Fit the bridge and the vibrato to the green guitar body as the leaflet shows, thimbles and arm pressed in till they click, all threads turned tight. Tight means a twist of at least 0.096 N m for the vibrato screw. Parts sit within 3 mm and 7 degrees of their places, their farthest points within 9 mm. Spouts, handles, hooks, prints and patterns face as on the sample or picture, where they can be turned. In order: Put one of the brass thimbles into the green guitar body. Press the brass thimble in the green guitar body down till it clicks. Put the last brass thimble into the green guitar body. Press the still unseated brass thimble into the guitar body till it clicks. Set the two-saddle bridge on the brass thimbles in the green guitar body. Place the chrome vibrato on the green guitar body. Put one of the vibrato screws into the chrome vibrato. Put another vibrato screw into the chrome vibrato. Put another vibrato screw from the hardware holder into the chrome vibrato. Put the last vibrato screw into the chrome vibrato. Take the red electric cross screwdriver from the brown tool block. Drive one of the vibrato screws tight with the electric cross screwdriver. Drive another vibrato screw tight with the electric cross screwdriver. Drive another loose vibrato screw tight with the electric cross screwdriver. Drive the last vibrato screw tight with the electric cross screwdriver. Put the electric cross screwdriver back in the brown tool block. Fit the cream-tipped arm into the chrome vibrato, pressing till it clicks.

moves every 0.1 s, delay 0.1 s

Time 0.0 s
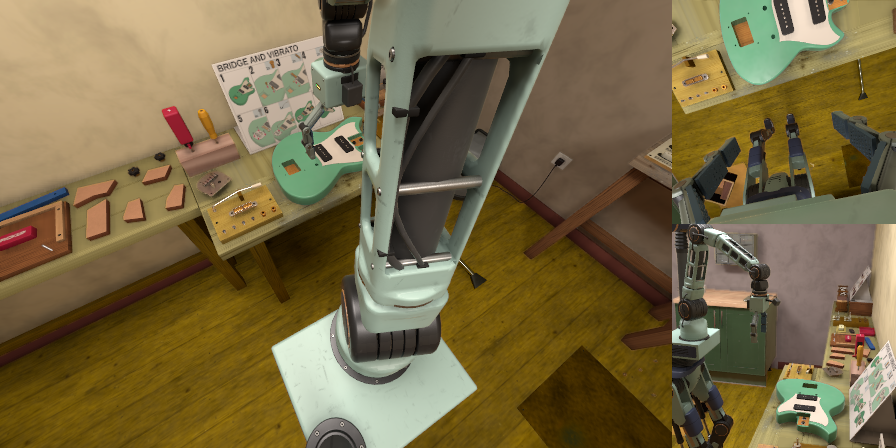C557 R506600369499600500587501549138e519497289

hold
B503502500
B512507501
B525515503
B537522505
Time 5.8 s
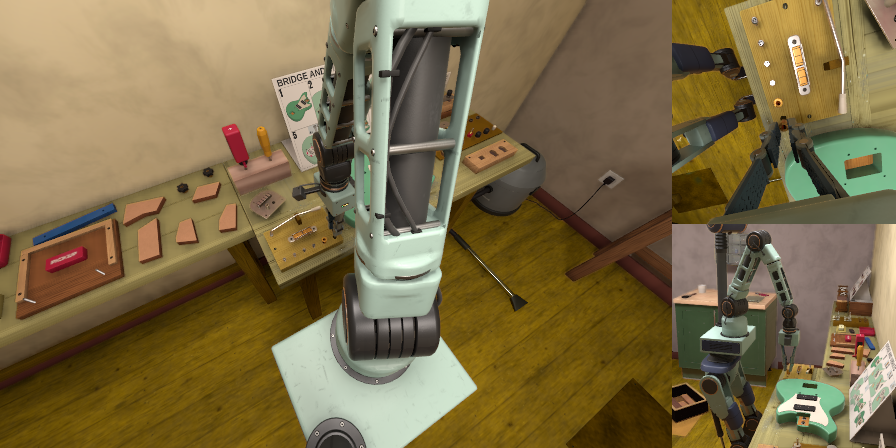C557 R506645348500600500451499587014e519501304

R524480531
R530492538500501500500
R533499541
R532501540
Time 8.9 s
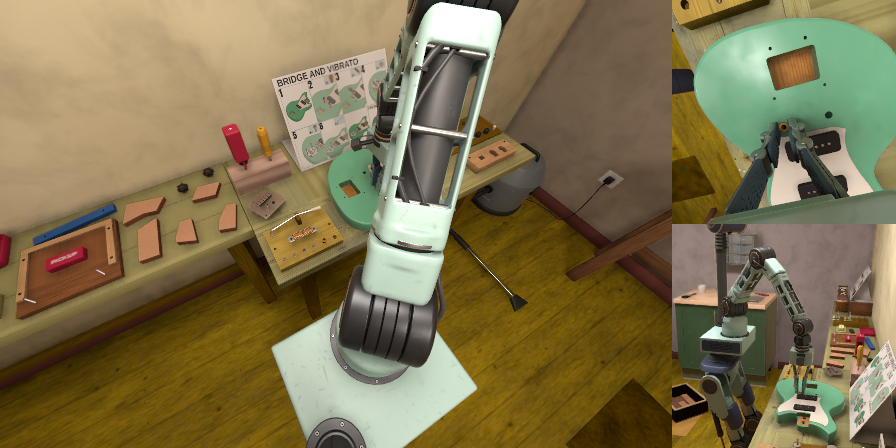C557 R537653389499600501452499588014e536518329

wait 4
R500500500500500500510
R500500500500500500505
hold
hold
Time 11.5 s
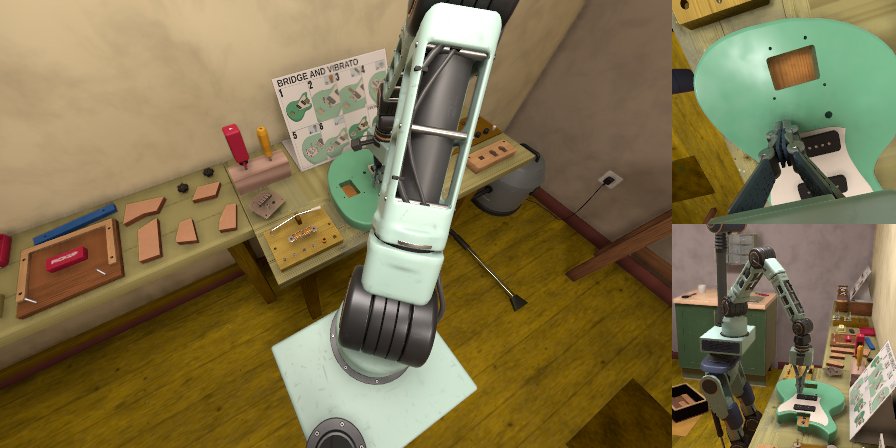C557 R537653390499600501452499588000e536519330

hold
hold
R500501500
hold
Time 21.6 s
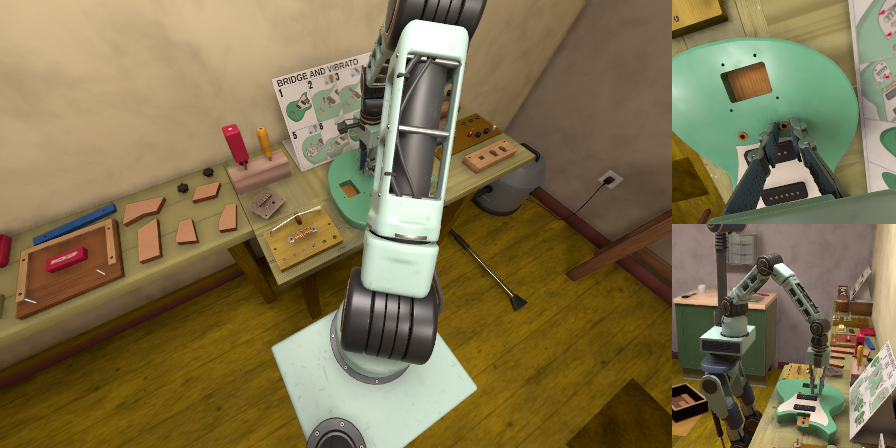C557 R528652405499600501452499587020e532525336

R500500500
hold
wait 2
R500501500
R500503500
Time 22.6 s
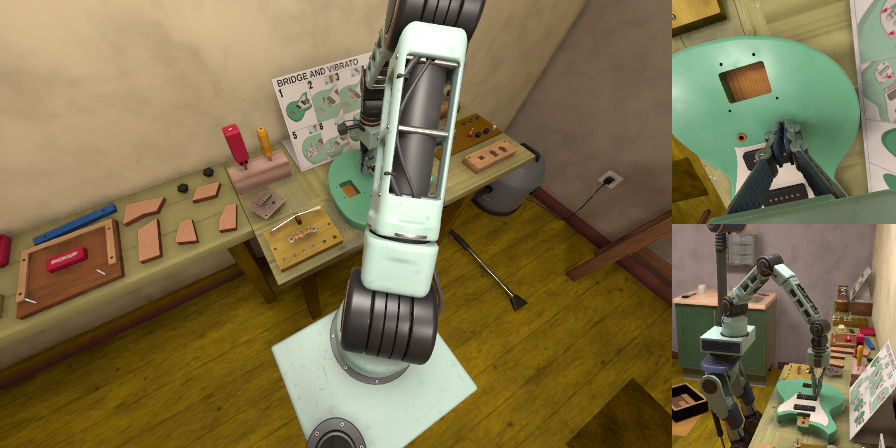C557 R528653405499600501452499587001e532526337

R499510500500500500497
R500501501
R500501500
hold
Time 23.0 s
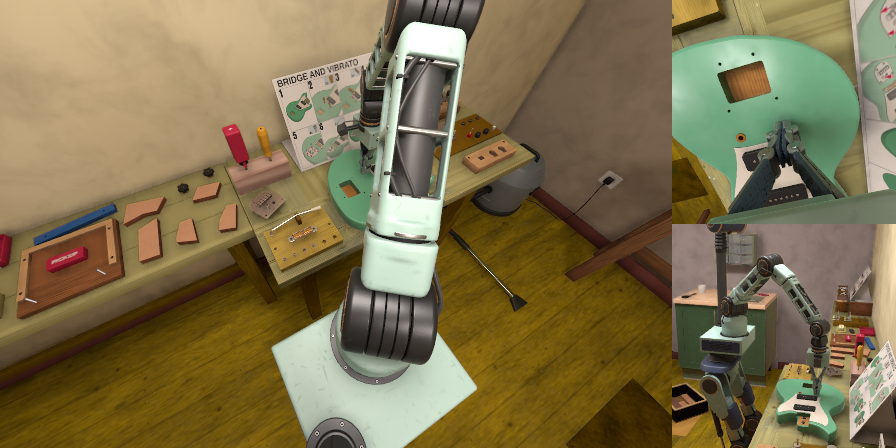C557 R528653405499600501452499587000e532526337

hold
hold
hold
R500505499
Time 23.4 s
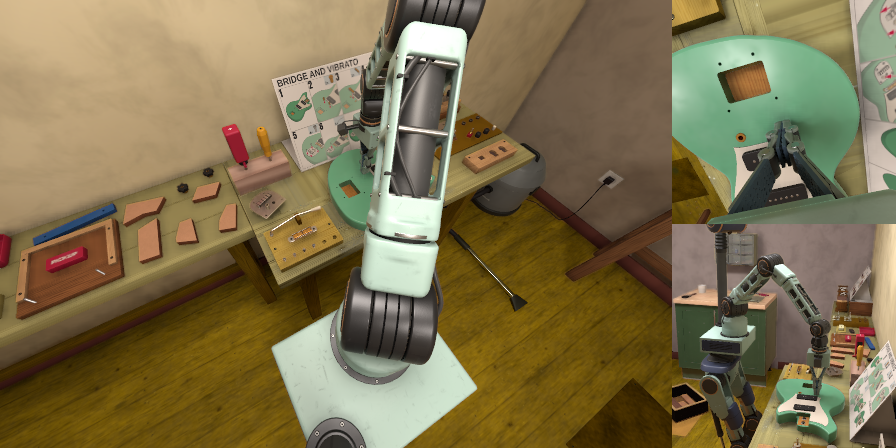C557 R528653405499600501452499587000e532526337

R500509499
R500513499
R500517499
R500521499
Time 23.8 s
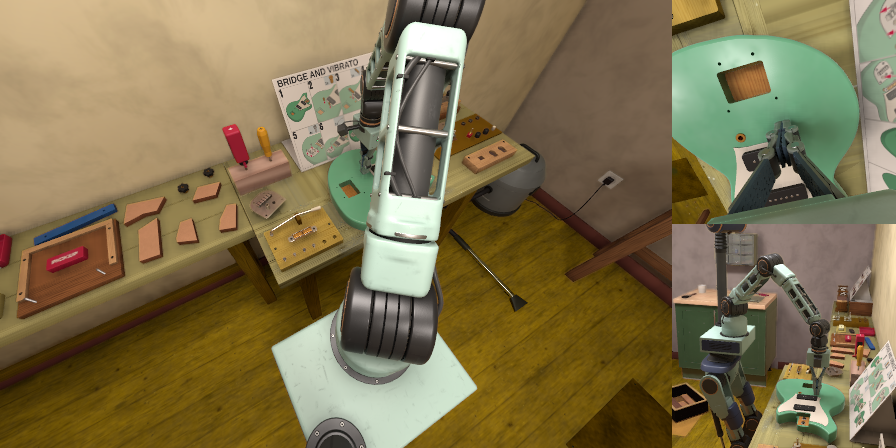C557 R528654406499600502452498587000e532526338

R500524499
R500524499
hold
hold
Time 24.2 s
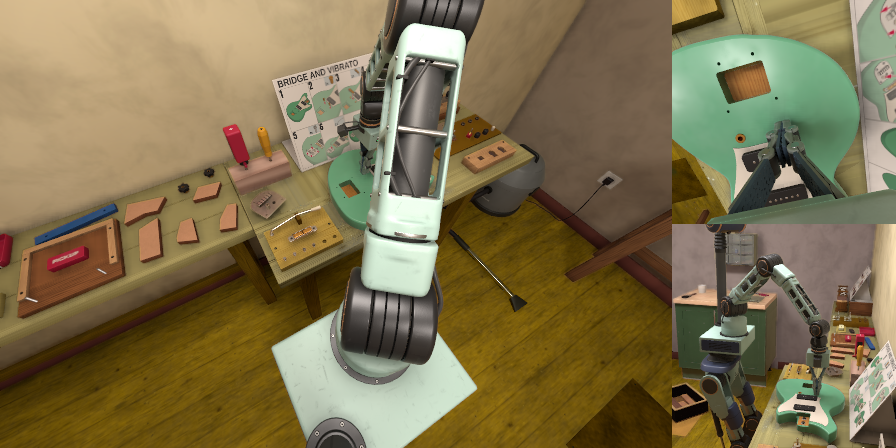C556 R528654406499600502452498587000e532527339

R500510499
R499495498498500500503
R493479491
R486465483500500500511
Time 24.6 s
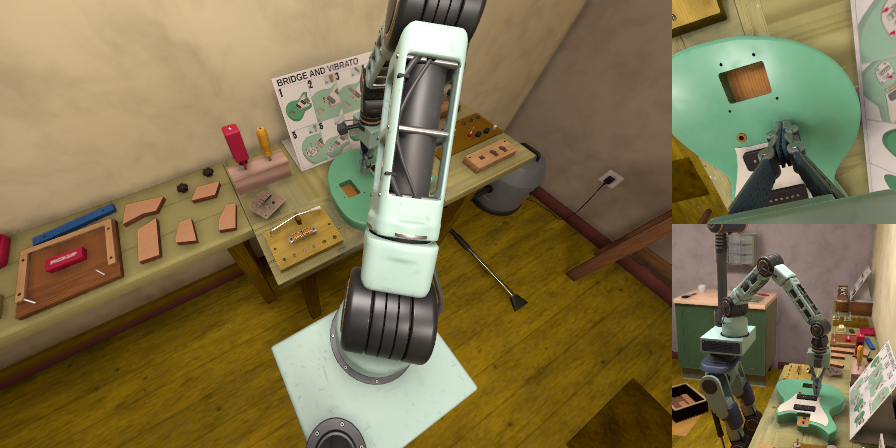C557 R527650403499600500452499588004e531524334

R477473472
R470491464500500500504
R467500460
R467501459500500500503
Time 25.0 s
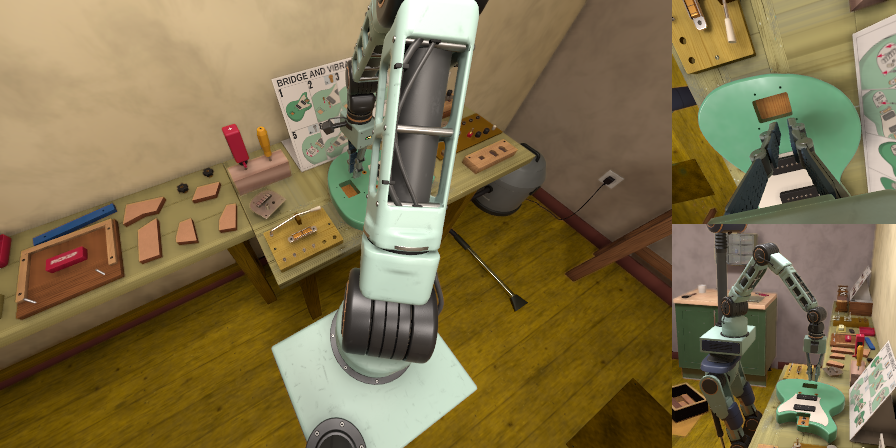C557 R515643389499600501452499587014e526513324

R468502460
R467502460499500500504
R466502460
R467502460499500500503
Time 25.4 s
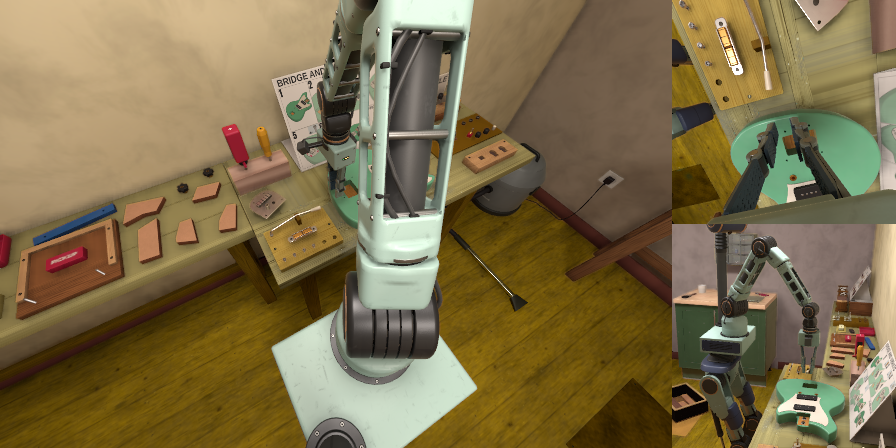C557 R499644369500600501452499588024e519507315

R467502460
R467502460499500501504
R468503461
R470507463
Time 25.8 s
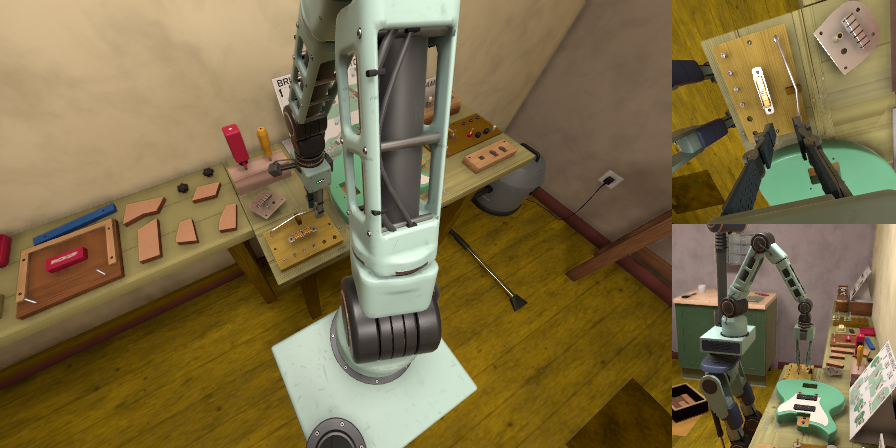C557 R485645351499600500452499588030e512504308

R478515474
R488522487
R496517496
R499508499
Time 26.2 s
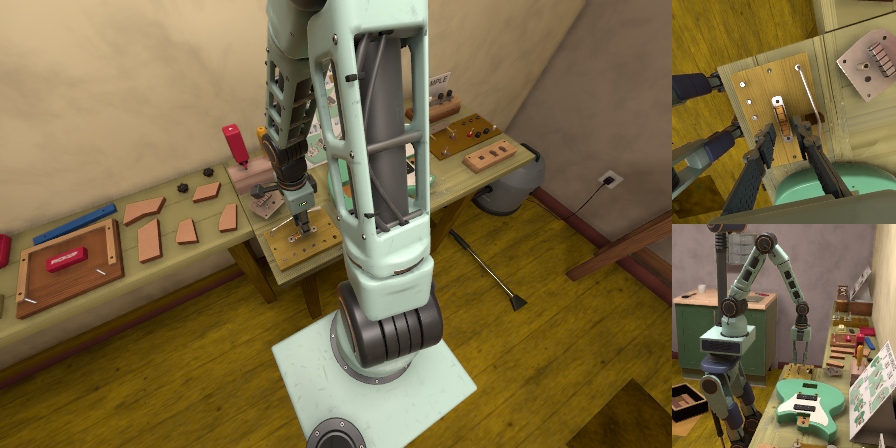C557 R480652345500600500452500588030e507506310

hold
hold
hold
R500509500500500500495
R500517500
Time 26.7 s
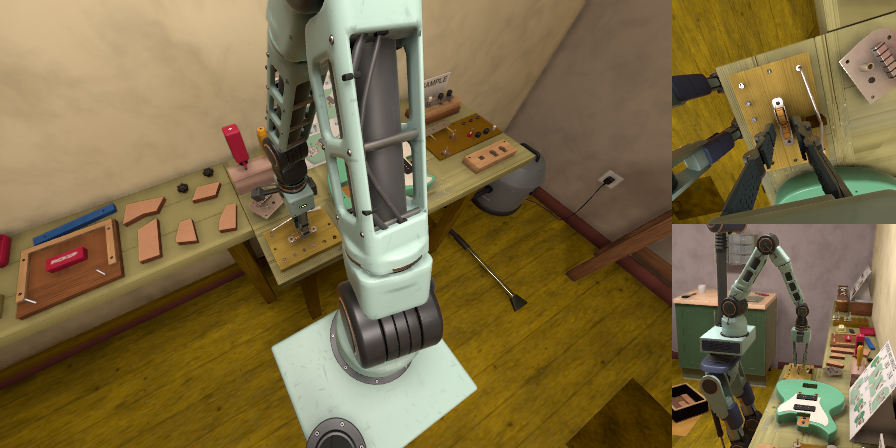C557 R480654346499600500452500588030e506507312

R500513500
R500505500
hold
hold
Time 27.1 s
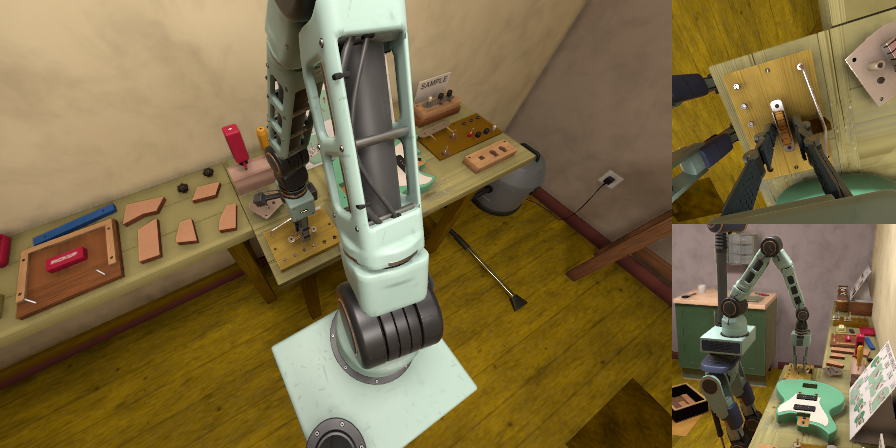C557 R480657346499600500452500588030e505509315

hold
R500500500500499500475
hold
R500501500500500500500
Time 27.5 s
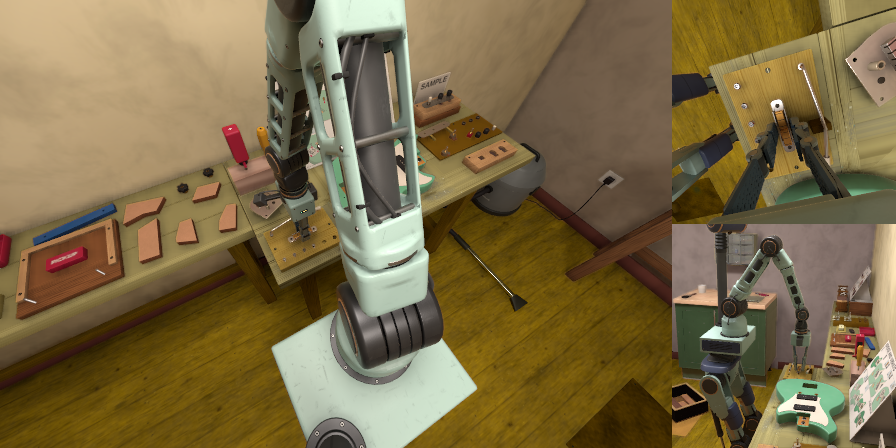C557 R480657346499600500451500587018e505509315

hold
hold
hold
hold
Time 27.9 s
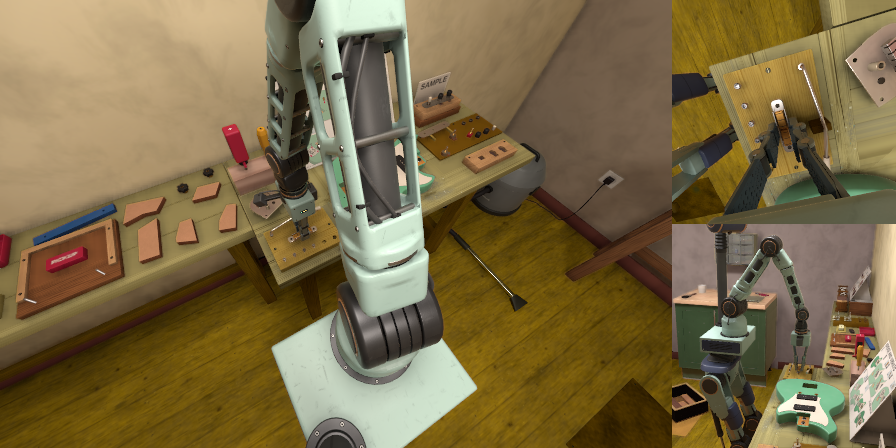C557 R480657346499600500451500587017e505509315

hold
R500487500
R501473501500502500500
R507464507500510500500
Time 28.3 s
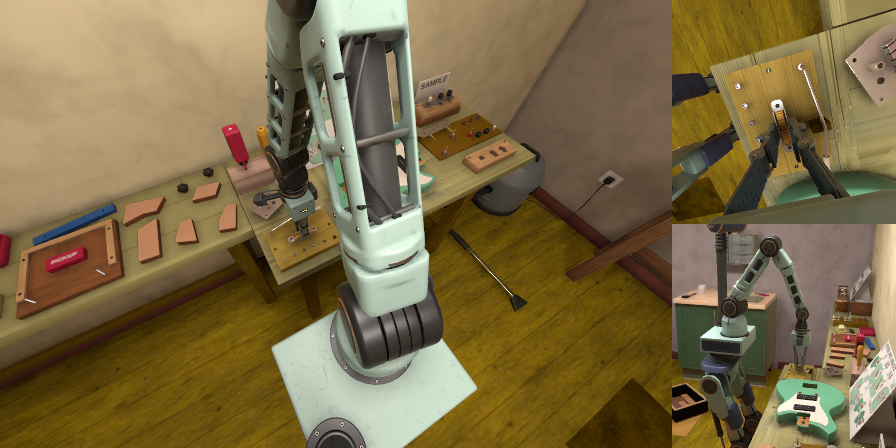C557 R480654345499600500452500588017e507505310

R515465514500518500500
R524476524500525500500
R531491530500528500500
R534498534500529500500
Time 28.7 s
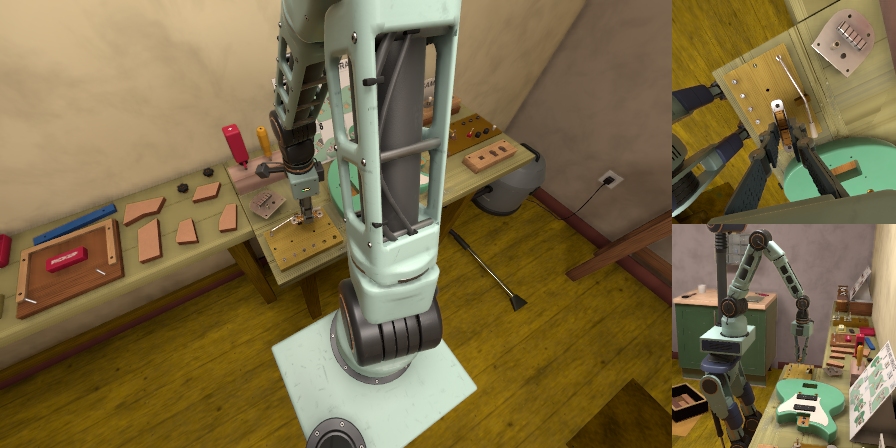C557 R490641355499600500485500599017e513502305

R536499534500530500500
R535499533500530500500
R535500533500530500500
R535500534501529499500
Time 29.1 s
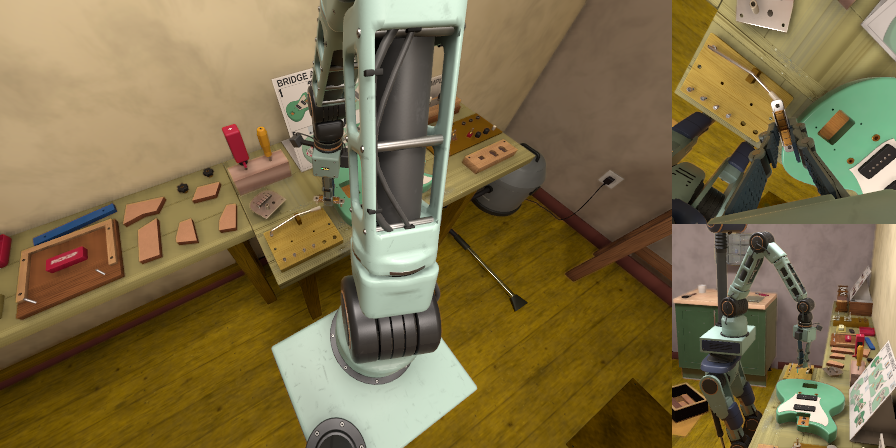C557 R505641370498600499530501595017e516506312

R535500534501529499500e501510518
R534500533500529500500
R535500534500529500500
R536500535501530499500
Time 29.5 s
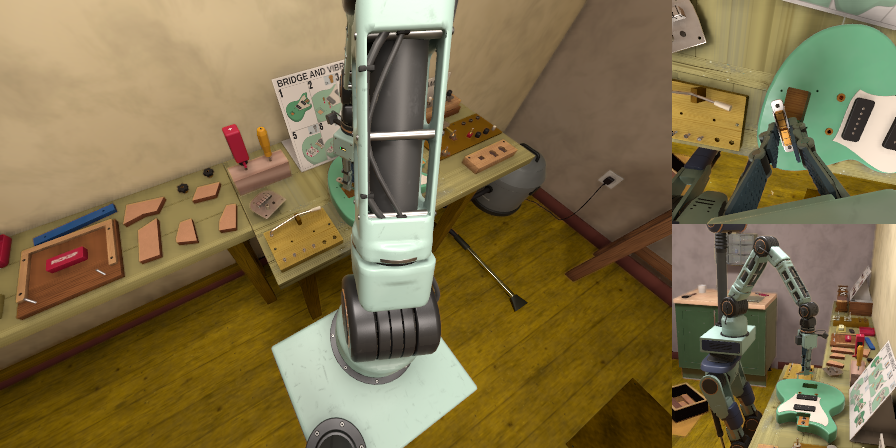C557 R520641385498600499568502573017e518511321

R533501533501528499500
R525508524501520500500
R516514515501511500500
R508512507
